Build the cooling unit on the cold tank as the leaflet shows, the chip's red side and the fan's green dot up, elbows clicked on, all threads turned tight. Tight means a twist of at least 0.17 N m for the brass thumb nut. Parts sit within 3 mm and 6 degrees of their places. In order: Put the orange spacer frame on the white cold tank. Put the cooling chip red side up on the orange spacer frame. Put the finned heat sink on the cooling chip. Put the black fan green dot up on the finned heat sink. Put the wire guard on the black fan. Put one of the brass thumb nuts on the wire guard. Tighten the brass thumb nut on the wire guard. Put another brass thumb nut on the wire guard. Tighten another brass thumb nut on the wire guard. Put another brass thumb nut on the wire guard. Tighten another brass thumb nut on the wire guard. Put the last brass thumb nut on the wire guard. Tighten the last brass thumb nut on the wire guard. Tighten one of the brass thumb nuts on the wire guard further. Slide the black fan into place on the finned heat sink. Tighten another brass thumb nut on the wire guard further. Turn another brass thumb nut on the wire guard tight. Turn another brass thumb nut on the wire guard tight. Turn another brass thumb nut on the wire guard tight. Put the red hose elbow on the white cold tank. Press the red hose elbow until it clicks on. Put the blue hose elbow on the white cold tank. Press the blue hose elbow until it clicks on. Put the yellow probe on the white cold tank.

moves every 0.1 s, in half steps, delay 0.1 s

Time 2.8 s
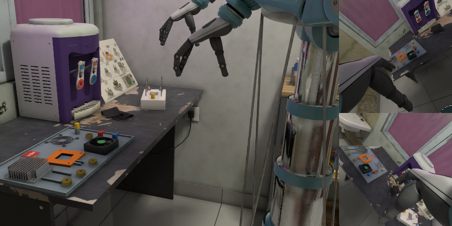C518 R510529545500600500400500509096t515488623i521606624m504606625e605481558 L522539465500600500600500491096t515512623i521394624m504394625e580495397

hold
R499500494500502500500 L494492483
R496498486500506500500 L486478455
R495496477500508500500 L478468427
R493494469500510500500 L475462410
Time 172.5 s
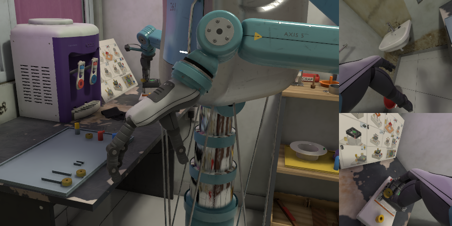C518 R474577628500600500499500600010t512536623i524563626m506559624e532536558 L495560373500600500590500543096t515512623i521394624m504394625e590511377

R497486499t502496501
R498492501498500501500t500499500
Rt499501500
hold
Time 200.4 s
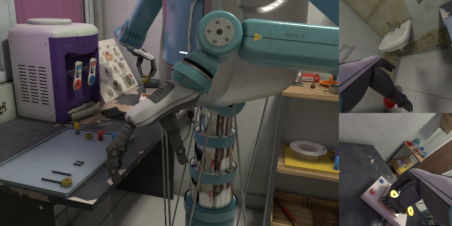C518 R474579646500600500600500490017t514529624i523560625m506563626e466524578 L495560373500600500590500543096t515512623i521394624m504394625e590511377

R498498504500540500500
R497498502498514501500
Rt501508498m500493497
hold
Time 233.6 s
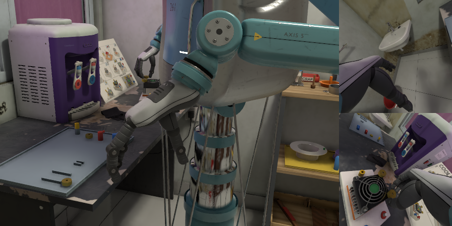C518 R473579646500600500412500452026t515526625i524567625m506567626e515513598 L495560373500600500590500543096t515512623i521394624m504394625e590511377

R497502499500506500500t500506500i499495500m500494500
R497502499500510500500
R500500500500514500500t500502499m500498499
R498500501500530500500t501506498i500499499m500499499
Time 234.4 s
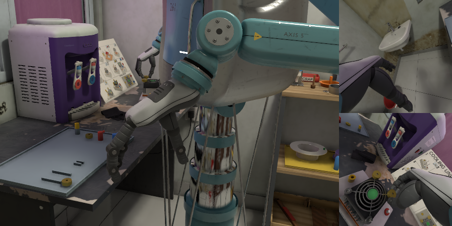C518 R473580647501600500401501489017t513530624i524563625m506561624e524519589 L495560373500600500590500543096t515512623i521394624m504394625e590511377

R496500498501604502500
R496500498501604502500t505513497e500552425
R495500496501602502500
R493500497501602502500e442560433
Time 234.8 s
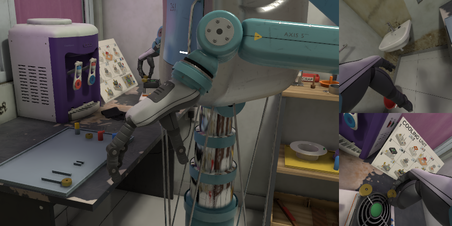C518 R474580646501600500420501560017t513530624i524563625m506561625e531529573 L495560373500600500590500543096t515512623i521394624m504394625e590511377

R493500497500602500500
R494500499500604500500
R494500499502604499500
R494500499502604499500
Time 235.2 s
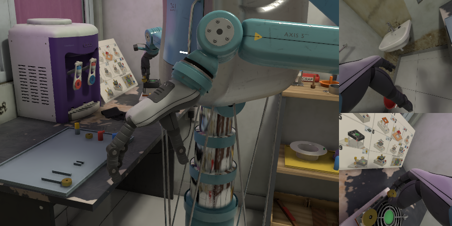C518 R474580646500600499482501598017t513530624i524563626m506561625e516540561 L495560373500600500590500543096t515512623i521394624m504394625e590511377

R494500501500604500500t506513496i499494498
R494500501499604498500
R496500500499604498500
R497500502501602497500
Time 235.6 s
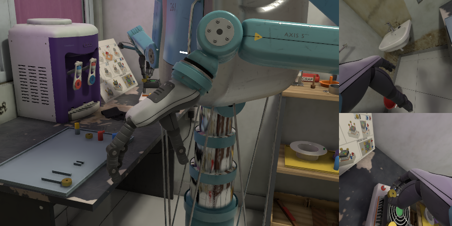C518 R474580646499600499555501583017t513530624i524563625m506561625e491542559 L495560373500600500590500543096t515512623i521394624m504394625e590511377

R497498502501602497500
R498498504500604500500
R498498504500602500500
R498498504499586498500
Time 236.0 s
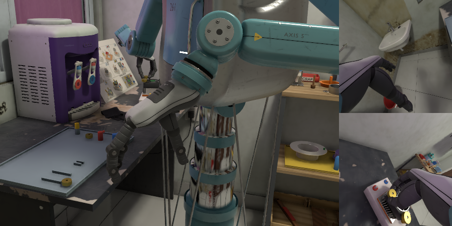C518 R473580645499600500597501523017t514530624i524563625m506561625e473533570 L495560373500600500590500543096t515512623i521394624m504394625e590511377

R499498503499566498500t506513497
R498498501499538498500
hold
R500498500500502500500
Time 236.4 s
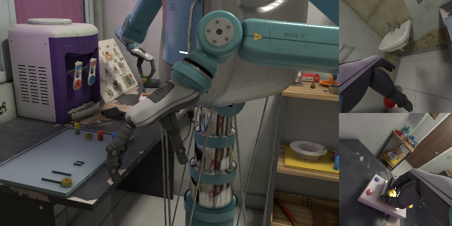C518 R473580646500600500597500474016t516531624i524564625m506560625e467521582 L495560373500600500590500543096t515512623i521394624m504394625e590511377

hold
Rt502512496i498492497
Rt502509498i499494498
R502498503t500503499i500498499m500499499
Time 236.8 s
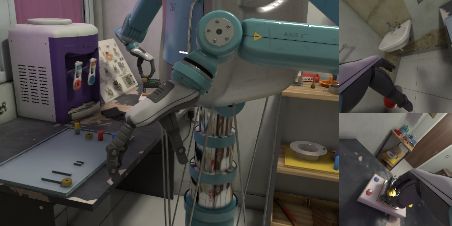C518 R473580646500600500596500474016t517531624i524565626m506560624e467521583 L495560373500600500590500543096t515512623i521394624m504394625e590511377

R502498503500498500500t500499500i501500500m500501500
R503500505500496500500t500499500i500501500m500502500
R501500506500494500500t500498500i500502500m500502500
R500500504500486500500t501498500i500503500m500503500
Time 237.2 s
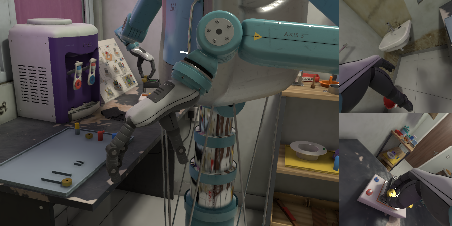C518 R473580646500600500597500475019t516529625i524565625m506561625e467521583 L495560373500600500590500543096t515512623i521394624m504394625e590511377

R501500502500474500500t501497500i500503500m500503500
R500500500500452500500i500501500
R499500498500428500500t500499500e532560438
R499502498500410500500t499500500m500502500
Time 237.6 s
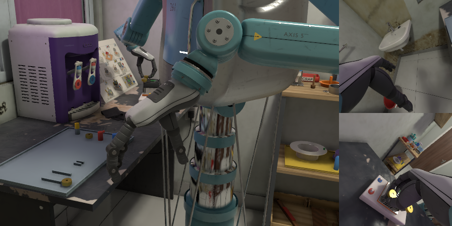C518 R474580647500600500600500495025t517526625i524568625m506565625e469526578 L495560373500600500590500543096t515512623i521394624m504394625e590511377

R499502498500398500500
R499500498498392501500
R500500500498392501500
R500500500500392500500e607530464
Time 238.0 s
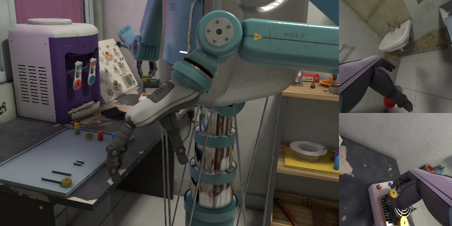C518 R473580647500600499578500563026t516526625i524568625m506567625e482539563 L495560373500600500590500543096t515512623i521394624m504394625e590511377

R500500500501392502500
R499500498501390502500
R499500498500392500500m500500501
R500500500498392501500
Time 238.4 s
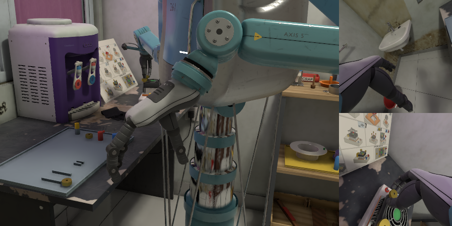C518 R473580646500600500508500600026t516526625i524568625m506567625e505543559 L495560373500600500590500543096t515512623i521394624m504394625e590511377

R500500500498392501500m500499500
R500500500498392501500
R501500502498392501500e558436575
R501500502497392502500
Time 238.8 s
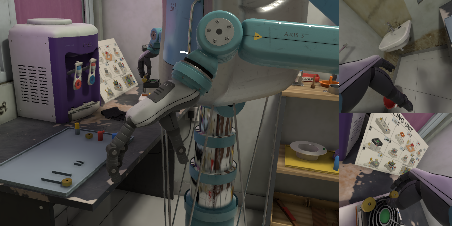C518 R473580646501600500434501575027t516526625i524568625m506568625e527533568 L495560373500600500590500543096t515512623i521394624m504394625e590511377

R499500503497392502500e490444583
R499498503498390501500t499500500
R499498503499392503500
R498498501499408503500
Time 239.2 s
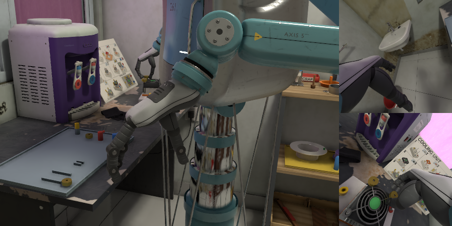C518 R473580646501600500400501505026t516526625i524568625m506567625e527521586 L495560373500600500590500543096t515512623i521394624m504394625e590511377

R498496501500430500500
R498496501500460500500
Rt499502499
hold
